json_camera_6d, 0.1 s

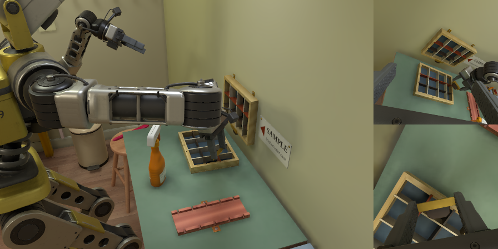R 102 83 986, 21 89 41, -51 46 -73, 53. L -163 -273 1090, 90 41 14, 10 12 -99, 110. Base. Camera 666, -3 -85 -52
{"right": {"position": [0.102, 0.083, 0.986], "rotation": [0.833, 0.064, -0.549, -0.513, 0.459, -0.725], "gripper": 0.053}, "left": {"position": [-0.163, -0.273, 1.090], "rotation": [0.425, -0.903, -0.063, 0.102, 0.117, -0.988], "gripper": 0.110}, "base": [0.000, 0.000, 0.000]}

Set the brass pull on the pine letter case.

{"right": {"position": [0.080, 0.075, 1.001], "rotation": [0.901, -0.010, -0.433, -0.373, 0.491, -0.787], "gripper": 0.043}, "left": {"position": [-0.163, -0.273, 1.090], "rotation": [0.424, -0.903, -0.063, 0.102, 0.117, -0.988], "gripper": 0.110}, "base": [0.000, 0.000, 0.000]}
